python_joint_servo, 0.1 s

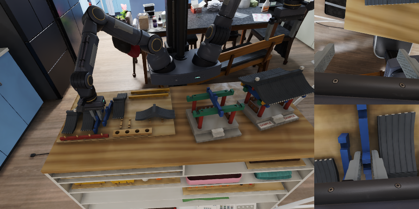R joints 60 36 33 82 -42 61 -7, 428 -526 33, 0 0 -100, -14 -99 0, 17. L joints 1 -5 -10 94 -20 87 -10, 340 371 287, 0 0 -100, 0 -100 0, 110. Torso joints 540. Base. Camera 1066 -274 650, -73 5 -68, 14 99 -8
right.servo_j([1.040, 0.636, 0.584, 1.428, -0.729, 1.069, -0.114])
right.gripper.move(0.017)
left.servo_j([0.016, -0.084, -0.170, 1.643, -0.357, 1.518, -0.178])
left.gripper.move(0.110)
torso.move(0.540)
base.move(0.000, 0.000, 0.000)

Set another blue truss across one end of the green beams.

right.servo_j([1.041, 0.636, 0.584, 1.427, -0.728, 1.070, -0.116])
right.gripper.move(0.000)
